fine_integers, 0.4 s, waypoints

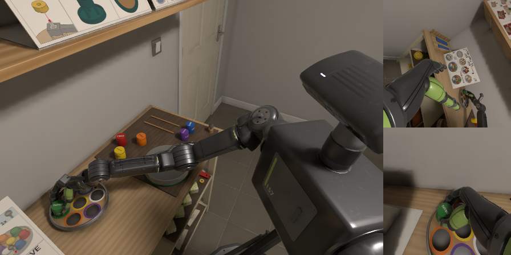R 743 -266 54, 46 39 -80, 65 -76 0, 40, tips 15 18 124, 24 72 125, 6 73 126, -11 43 56, -22 41 51. L 393 306 299, 45 -89 -9, -84 -45 30, 96, tips 15 12 123, 21 -106 124, 4 -106 125, -13 -107 122, -28 -104 102. Base. Camera 404 241 795, -19 -74 -64, -98 21 4
74343,-26642,5431,-26142,-9613,-8776,3957,1500,1783,12433,2389,7225,12512,614,7255,12562,-1055,4255,5565,-2208,4142,5065,39300,30644,29885,16960,-7129,12735,9600,1502,1196,12310,2112,-10563,12425,398,-10616,12531,-1256,-10692,12153,-2815,-10436,10223,0,0,0

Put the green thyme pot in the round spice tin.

74517,-26513,5054,-26375,-9715,-8396,2456,1599,3490,12127,2236,6530,12430,558,6236,12290,-1031,4237,5569,-2160,4142,5057,39291,30652,29884,16957,-7141,12744,9600,1501,1195,12310,2112,-10562,12425,398,-10616,12531,-1257,-10692,12153,-2816,-10435,10223,-4,-4,-4
